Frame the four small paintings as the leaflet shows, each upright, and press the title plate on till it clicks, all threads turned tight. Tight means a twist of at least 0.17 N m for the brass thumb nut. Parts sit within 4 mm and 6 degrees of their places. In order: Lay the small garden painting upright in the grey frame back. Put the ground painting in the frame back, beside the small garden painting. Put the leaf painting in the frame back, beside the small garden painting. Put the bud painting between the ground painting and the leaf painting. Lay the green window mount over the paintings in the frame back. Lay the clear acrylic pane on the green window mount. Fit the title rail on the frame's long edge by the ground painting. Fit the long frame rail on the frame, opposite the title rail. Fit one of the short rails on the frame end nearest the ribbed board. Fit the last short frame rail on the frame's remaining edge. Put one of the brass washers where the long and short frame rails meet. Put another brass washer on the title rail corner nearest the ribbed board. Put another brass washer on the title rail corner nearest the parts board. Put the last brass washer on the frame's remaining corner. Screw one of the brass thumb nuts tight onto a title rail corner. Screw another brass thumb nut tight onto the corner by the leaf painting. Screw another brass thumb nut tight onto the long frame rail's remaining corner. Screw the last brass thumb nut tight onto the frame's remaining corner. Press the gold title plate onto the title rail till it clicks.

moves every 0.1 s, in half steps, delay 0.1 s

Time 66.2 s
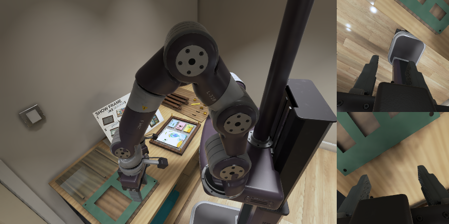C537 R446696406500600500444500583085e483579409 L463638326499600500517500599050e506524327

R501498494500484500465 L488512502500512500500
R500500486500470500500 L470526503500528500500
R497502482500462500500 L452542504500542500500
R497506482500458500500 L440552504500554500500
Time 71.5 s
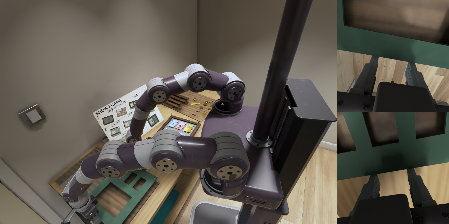C537 R443705403501600501417500556050e482587407 L397705333498600499583501444050e451598333

R542478568496496503500 L565482587
R545492578 L571496596
R547494577 L572500595503498495500
R549494577 L572502595
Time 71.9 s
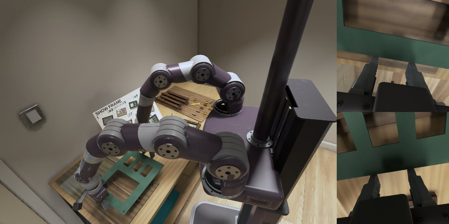C537 R454697418501600501417500555050e485577417 L408697349498600498583501445050e454585342

R549494577498496502500 L572500595506498497500
R549494577 L574500593
R549496577 L572500595506498497500
R547496577 L572500595
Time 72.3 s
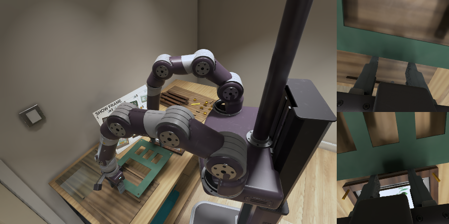C537 R465697435501600500416500555050e489573431 L419697365498600498584500445050e459581355

R547496577498498502500 L571500596
R549496577 L572498595
R551496575498498500500 L572498595508500497500
R551498575498498500500 L572498595508500497500
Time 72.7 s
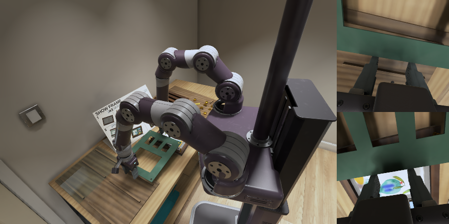C537 R479697456500600500415500553050e495572447 L434697385498600497585500447050e467579368

R553498574 L571498598508500497500
R553498574498500500500 L569498598
R552498572 L569496596
R554498570498500500500 L569496596508502497500
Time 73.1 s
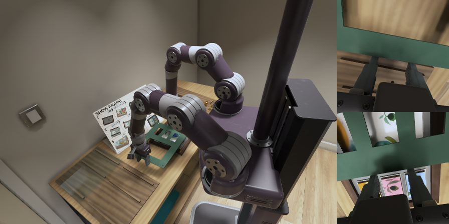C537 R492697475500600501414500552050e505572462 L448697404499600497586500448050e476580380

R554498570 L571496596
R554498568 L568496594508502497500
R549498565496500501500 L564496593
R543500554 L558496582508502497500
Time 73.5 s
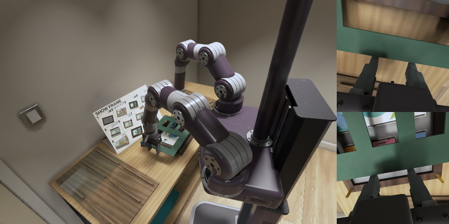C537 R503696491500600501414500551050e517573473 L460697419499600497586500449050e486583390

R537502541 L548496569
R526506522 L537500551
R513508508498502500500 L524502537
R505504495 L516500524
